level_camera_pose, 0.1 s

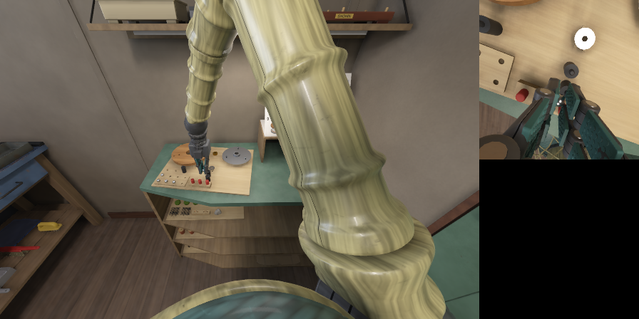R -169 520 579, -1 100 0, 100 1 -3, 11. Camera 614, 0 63 78, 100 0 0
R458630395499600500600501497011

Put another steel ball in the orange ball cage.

R471630393499600500600501497000
